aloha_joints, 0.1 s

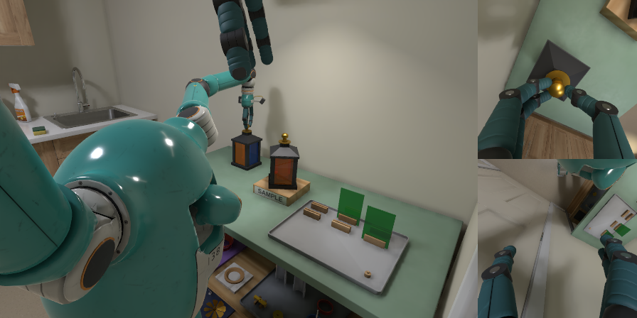R joints -6 146 82 87 -38 115 152, 237 -178 550, 25 0 -97, 0 100 0, 126, tips 0 -75 146, 12 74 147, -12 74 147. L joints 114 132 -107 59 -84 98 -147, 103 792 212, -2 1 -100, -10 -100 0, 18, tips 0 19 145, 12 -16 146, -12 -16 147. Torso joints 477. Base. Camera 275 -481 561, -15 91 -38, 99 16 0
[1.997, 2.297, -1.861, 1.022, -1.472, 1.712, -2.572, 0.14, 0.000, 0.019, 0.145, 0.012, -0.016, 0.146, -0.012, -0.016, 0.147, -0.102, 2.554, 1.437, 1.526, -0.655, 2.016, 2.651, 1.00, 0.000, -0.075, 0.146, 0.012, 0.074, 0.147, -0.012, 0.074, 0.147, 0.477, 0.000, 0.000, 0.000]

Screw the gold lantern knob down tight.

[2.029, 2.301, -1.869, 1.018, -1.487, 1.722, -2.821, 0.02, 0.000, 0.010, 0.142, 0.012, -0.010, 0.144, -0.012, -0.008, 0.144, -0.106, 2.554, 1.435, 1.527, -0.656, 2.013, 2.649, 1.00, 0.000, -0.075, 0.146, 0.012, 0.074, 0.147, -0.012, 0.074, 0.147, 0.478, 0.000, 0.000, 0.000]
